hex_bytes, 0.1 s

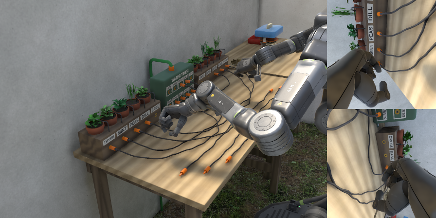R 382 614 1558, 30 74 61, -90 1 43, 11, tips 18 28 106, 17 66 108, 6 43 74, -10 40 66, -21 39 60. L -27 615 1033, -55 71 -44, 57 -7 -82, 11, tips 17 -28 107, 18 -66 108, 6 -43 74, -10 -40 66, -21 -39 59. Base. Camera 1524, -3 44 90, 100 6 0

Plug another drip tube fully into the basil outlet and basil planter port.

7CA7698C185E80A876E1780080080080080080080080080080080080080080080082987884379F81B750E2A800800800800800800800800800800800800800800800800800800
